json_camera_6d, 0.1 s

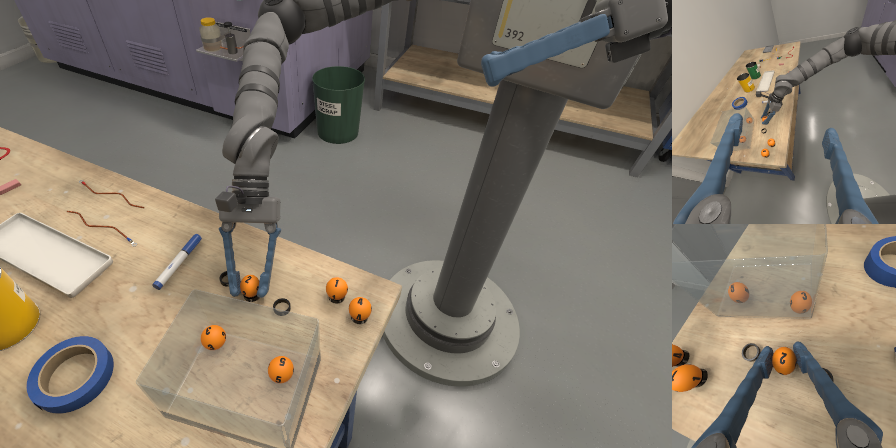R -154 113 719, -3 100 9, -100 -3 3, 30. L 205 -202 514, -85 22 48, 38 -38 84, 124. Camera 1425, 1 -70 -72
{"right": {"position": [-0.154, 0.113, 0.719], "rotation": [-0.029, 0.092, -0.995, -0.999, -0.032, 0.026], "gripper": 0.030}, "left": {"position": [0.205, -0.202, 0.514], "rotation": [-0.374, -0.896, -0.241, 0.379, -0.384, 0.842], "gripper": 0.124}}

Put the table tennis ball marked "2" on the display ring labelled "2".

{"right": {"position": [-0.155, 0.116, 0.722], "rotation": [-0.024, 0.095, -0.995, -0.999, -0.036, 0.020], "gripper": 0.058}, "left": {"position": [0.205, -0.202, 0.514], "rotation": [-0.374, -0.896, -0.240, 0.379, -0.384, 0.842], "gripper": 0.124}}
